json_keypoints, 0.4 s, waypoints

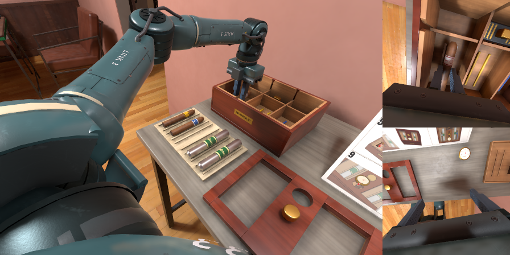R 299 -280 233, 1 0 -100, 0 -100 0, 110. L 600 327 58, 0 0 -100, -13 -99 0, 19. Base. Head 45 42. Camera 89 59 400, 53 53 -67, 71 -71 0
{"right": {"points": [297.9, -280.6, 353.1, 299.5, -215.4, 233.2, 299.4, -345.4, 233.0]}, "left": {"points": [599.8, 326.9, 177.7, 597.4, 307.9, 57.7, 602.5, 346.1, 57.8]}, "base": [0.0, 0.0, 0.000], "head": [0.786, 0.733]}

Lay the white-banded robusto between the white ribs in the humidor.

{"right": {"points": [297.7, -280.6, 353.1, 299.4, -215.4, 233.2, 299.2, -345.4, 233.0]}, "left": {"points": [600.0, 327.1, 152.1, 598.0, 309.1, 32.1, 602.8, 345.2, 32.1]}, "base": [-0.1, -0.1, 0.000]}
